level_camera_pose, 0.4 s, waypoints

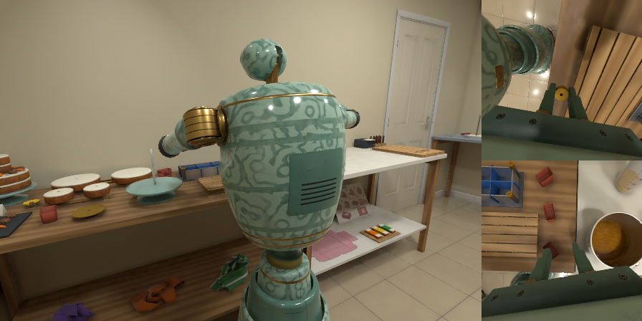R 235 112 1187, -18 91 36, 77 -9 63, 40. L -20 264 962, 1 100 -1, -41 1 91, 23. Base. Camera 1222, -1 22 97, 100 3 0
R559528547482591536577491563040 L495566490501600499459501591023 B500500500

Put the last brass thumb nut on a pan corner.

R559528547482591536578490562040 L495566490500600500458500591000 B500500446
